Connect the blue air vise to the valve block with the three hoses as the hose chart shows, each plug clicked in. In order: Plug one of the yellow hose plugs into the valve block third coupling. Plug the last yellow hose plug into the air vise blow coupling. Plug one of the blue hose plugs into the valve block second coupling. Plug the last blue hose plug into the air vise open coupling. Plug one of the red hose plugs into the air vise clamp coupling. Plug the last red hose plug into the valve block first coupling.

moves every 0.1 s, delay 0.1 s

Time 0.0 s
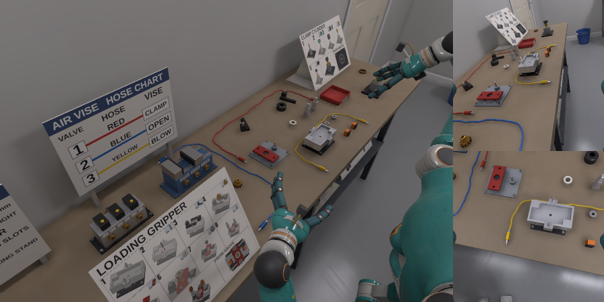C542 R623631475440574530548504588126t500425646i512574647m488574647e710640472 L546653377546507589584529454126t500575645i512426647m488426647e544711293

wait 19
R501497500e504496496 L500497500
R501490499e509486491 L501489500e501488498
R502481499500500501500e512476488 L502480499500500501500e502478497
R502475499501500501500e511471489 L502474499e502473497
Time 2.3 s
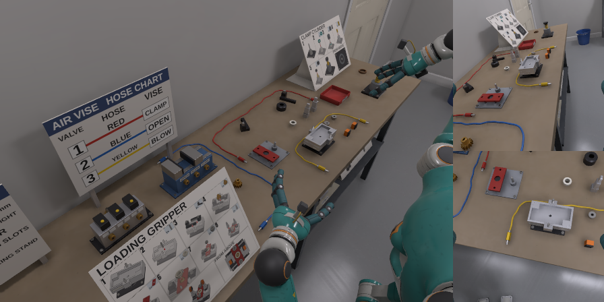C542 R623628475439574530548504587126t500425646i512574647m488574647e711637471 L547649377546507589584530454126t500575645i512426647m488426647e544709292

R502473499e508470492 L501472499500500501500e502472498
R501475499e507472494 L500475500e504473498
R501477500500500501500e508472494 L500477500e506475498
R500479500e509472494 L501479500e508476498
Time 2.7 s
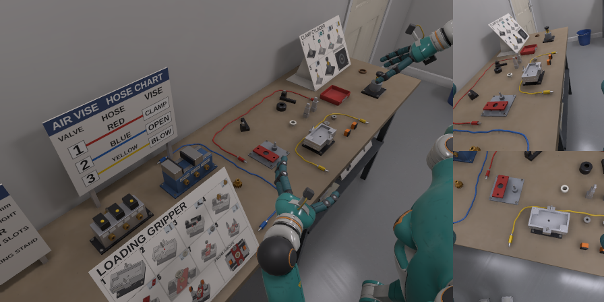C542 R624616474439573531548503588126t500425646i512574647m488574647e715624467 L547637376545508589584531455126t500575645i512426647m488426647e545696292

R499482500500500500500e509471494 L500482500e510477497
R497487501500500499500e510470494 L498489501500500499500e513480496
R496497502499500498500e507478494 L497499502e511489496
R496503502e503490496 L497504501499500499500
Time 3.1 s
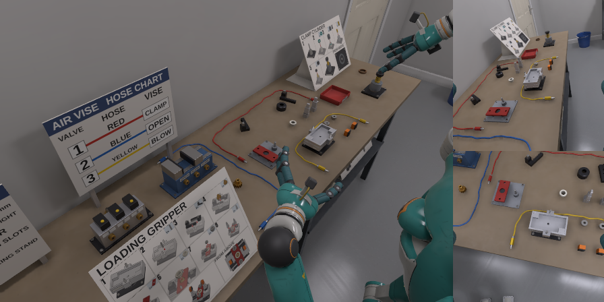C542 R624609474439573531549503587126t500425646i512574647m488574647e719611464 L547630377546507589584531454126t500575645i512426647m488426647e549686290

hold
L500498500
hold
hold
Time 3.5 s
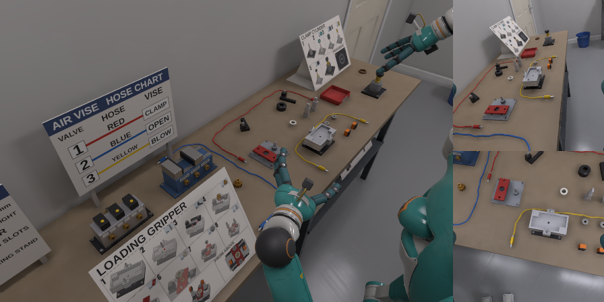C542 R623611475440574530549504587126t500425646i512574647m488574647e719609463 L546632377546508589584529454126t500575645i512426647m488426647e550686290

L501499500 B499498499
B498494498
B497489496
B496484494
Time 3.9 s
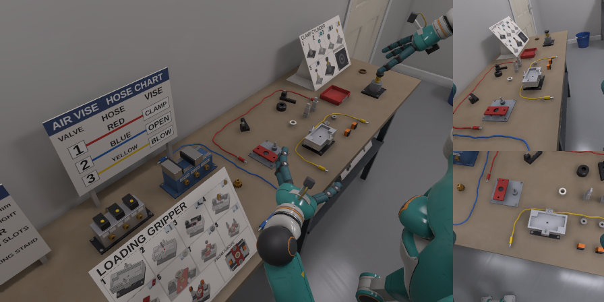C542 R624610476440574531549503587126t500425646i512574647m488574647e721609464 L547632378546508588584529454126t500575645i512426647m488426647e551685291

B494478493
B492474491
B491471490
B491468489
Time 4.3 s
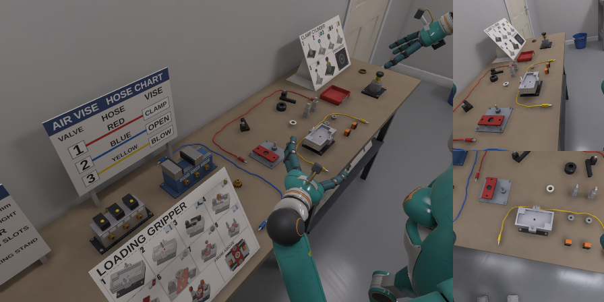C542 R634610485441574532551504586126t500425646i512574647m488574647e729609469 L555632389548508587583529452126t500575645i512426647m488426647e556685300

B490466488
B490464487
B490464487
B489464487
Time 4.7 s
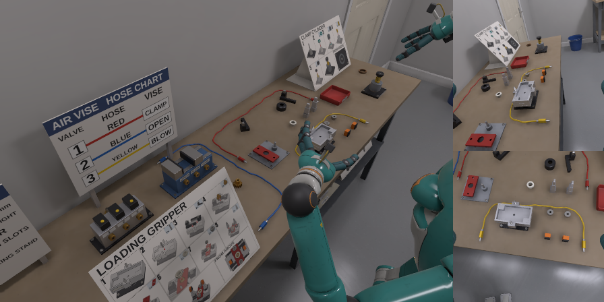C542 R649610497442574534554504584126t500425646i512574647m488574647e743609478 L567631405551508585581529449126t500575645i512426647m488426647e564685315

B489466488
B491467489
B492470490
B492474491
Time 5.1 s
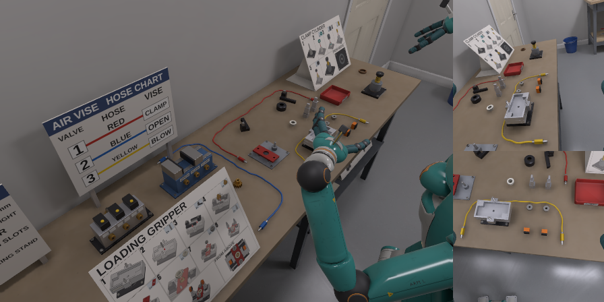C542 R665610509443574536557504582126t500425646i512574647m488574647e758609487 L579631420554508584579529446126t500575645i512426647m488426647e573685331

B493478492
B495482493
B497487495
B498493497
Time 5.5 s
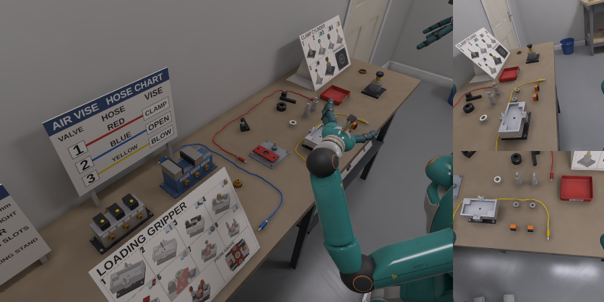C542 R675610516444574538559504581126t500425646i512574647m488574647e769609492 L587631429556508582577530444126t500575645i512426647m488426647e580685341

hold
hold
hold
hold
